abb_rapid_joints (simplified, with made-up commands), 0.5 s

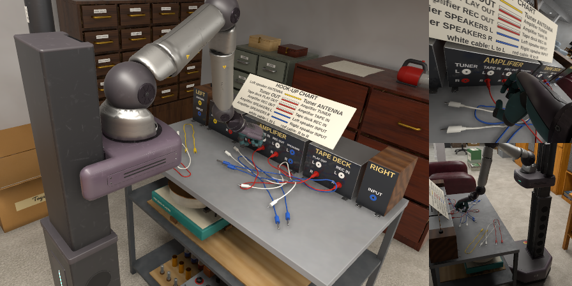R joints -8 65 7 98 43 -37 -2, 628 80 73, 26 14 -95, 83 -54 15, 8, tips 18 31 107, 18 64 108, 6 44 74, -10 40 66, -22 39 60. Torso joints 820. Base. Camera -328 -666 697, 63 63 -46, 73 -68 6
MoveAbsJ [-7.9,65.1,6.8,97.7,42.7,-37.0,-1.6], v10, fine, tool0;
g_MoveTo 8.0;
Set_thumb [17.6,30.9,106.6];
Set_index [17.7,64.1,108.0];
Set_middle [6.3,43.6,74.2];
Set_ring [-9.8,40.2,66.0];
Set_little [-21.6,39.0,59.7];
Set_torso [820.0];
Set_base [0.0,0.0,0.0];

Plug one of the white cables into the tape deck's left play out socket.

MoveAbsJ [-9.3,70.2,8.8,92.3,29.6,-36.4,-1.5], v150, fine, tool0;
Set_thumb [17.6,30.8,106.6];
Set_index [17.7,64.2,108.0];
Set_middle [6.3,43.9,73.7];
Set_ring [-9.9,40.2,66.1];
Set_little [-21.1,39.0,59.0];
